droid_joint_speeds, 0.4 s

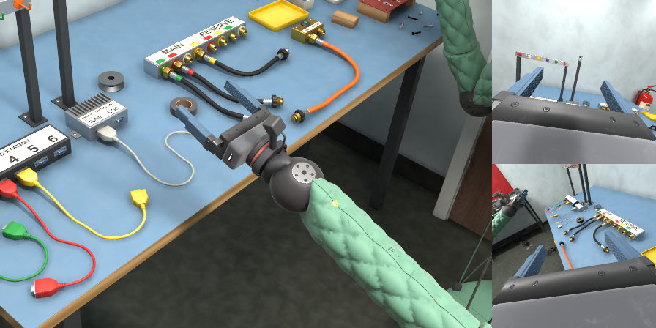R joints 4 25 41 142 -99 88 -11, 525 -424 278, 78 56 -30, 56 -83 -8, 110. L joints 38 48 -36 108 -18 -1 -102, 877 225 289, 75 -59 30, -61 -79 -2, 110. Torso joints 628. Camera 834 1175 941, -3 -77 -63, -100 -4 9

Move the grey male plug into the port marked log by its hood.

[0.00, 0.00, 0.00, 0.00, 0.00, 0.00, 0.00, 0.00, 0.37, -0.37, -0.24, -0.60, -1.13, 0.76, 1.09, 0.00, -0.001]
